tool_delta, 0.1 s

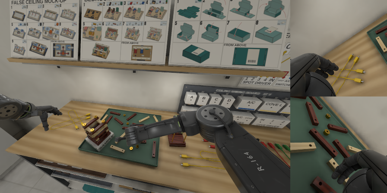R -53 539 339, 1 100 -1, 5 0 100, 22, tips 12 22 104, 20 57 105, 6 57 105, -9 34 56, -18 32 50. L -460 375 334, 0 100 0, 11 0 -99, 81, tips 13 10 103, 18 -89 104, 3 -90 105, -11 -90 102, -24 -88 86. Base. Head 9 34. Camera 579, 0 56 83, 100 0 0

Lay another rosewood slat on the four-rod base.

R499501520500500501499t500501500m500500500r500500500l500500500 L500500500t500500500 B500500500
